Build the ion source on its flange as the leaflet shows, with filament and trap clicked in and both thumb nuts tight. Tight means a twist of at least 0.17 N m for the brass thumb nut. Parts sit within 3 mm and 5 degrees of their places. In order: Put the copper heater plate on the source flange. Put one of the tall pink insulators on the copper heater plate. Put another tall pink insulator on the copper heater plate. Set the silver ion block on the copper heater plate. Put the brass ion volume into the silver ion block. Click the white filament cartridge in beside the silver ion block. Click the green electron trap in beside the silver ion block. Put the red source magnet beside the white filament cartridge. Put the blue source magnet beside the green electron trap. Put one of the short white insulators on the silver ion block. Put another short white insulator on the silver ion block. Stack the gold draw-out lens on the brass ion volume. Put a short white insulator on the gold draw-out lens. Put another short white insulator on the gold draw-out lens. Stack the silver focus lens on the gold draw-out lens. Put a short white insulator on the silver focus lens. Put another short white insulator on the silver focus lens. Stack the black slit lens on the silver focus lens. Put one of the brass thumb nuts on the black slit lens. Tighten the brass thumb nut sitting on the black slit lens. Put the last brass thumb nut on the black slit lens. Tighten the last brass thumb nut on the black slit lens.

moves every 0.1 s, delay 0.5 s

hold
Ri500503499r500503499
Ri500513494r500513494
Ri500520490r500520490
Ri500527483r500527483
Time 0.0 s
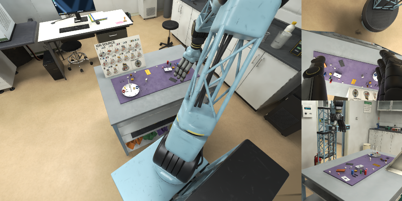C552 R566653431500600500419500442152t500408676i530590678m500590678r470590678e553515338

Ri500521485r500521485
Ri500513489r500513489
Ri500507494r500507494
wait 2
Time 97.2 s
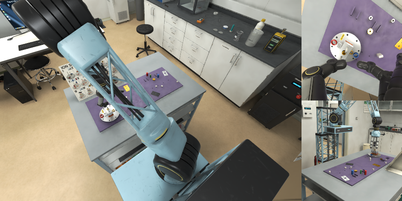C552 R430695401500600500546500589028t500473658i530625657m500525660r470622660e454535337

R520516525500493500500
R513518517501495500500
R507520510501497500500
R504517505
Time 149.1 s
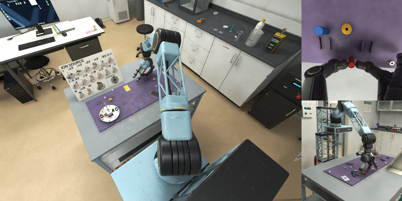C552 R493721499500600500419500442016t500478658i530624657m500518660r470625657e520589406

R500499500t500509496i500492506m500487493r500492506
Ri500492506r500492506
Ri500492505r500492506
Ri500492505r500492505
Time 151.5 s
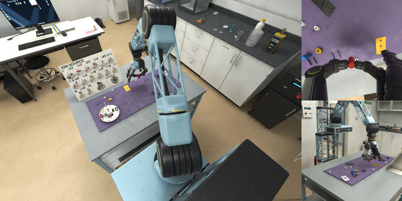C552 R472703470500600501402500480012t500480657i530595676m500515659r470595676e506558390

R467489454500519499500e473480470
R466489453500518500500e474481469
R466489452499518500500
R467490452499519500500
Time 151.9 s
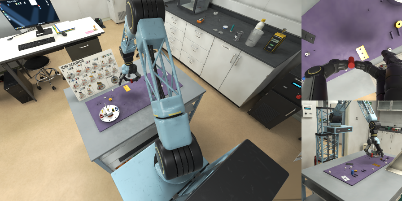C552 R458699451499600500400499506012t500480657i530595676m500515659r470595676e493547379

R467490453499519500500
R467489453500518500500
R467489453500518500500
R466489453499518500500
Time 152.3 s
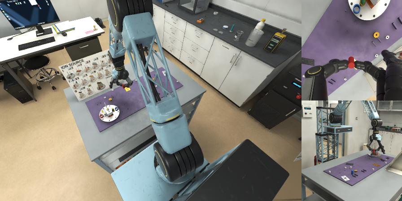C552 R444695432500600500405500532012t500480657i530595676m500515659r470595676e482538366

R467490453499519500500
R467491454499518500500
R468492454500518499500
R471497459499516499500
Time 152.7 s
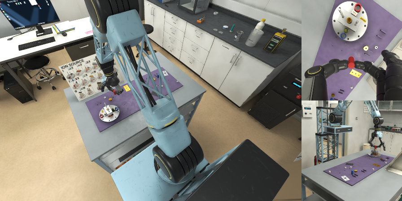C552 R431691413500600501417499556012t500480657i530595676m500515659r470595676e473532352

R478504469500512500500
R485511480500508500500
R491515487500505500500
R493516491499503500500
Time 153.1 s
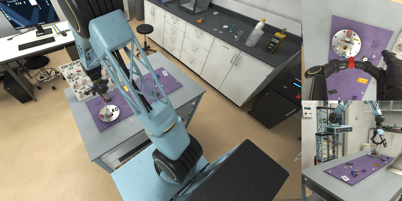C552 R417687395500600500435500576012t500480657i530595676m500515659r470595676e465528339

R496517494
R498518497500501501500
R499519498
R500519498
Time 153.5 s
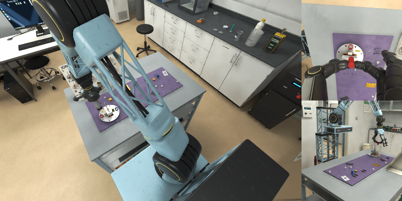C552 R410691385500600500446500584012t500480657i530595676m500515659r470595676e458530333

R501518500
R501517501
R500516500
R499512500
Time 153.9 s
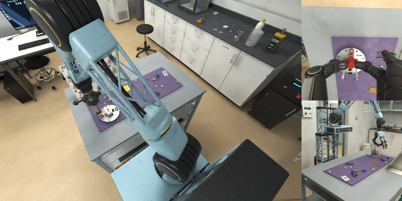C552 R409698383500600500447500585012t500480657i530595676m500515659r470595676e454534335

R500506499500500500500
hold
hold
hold
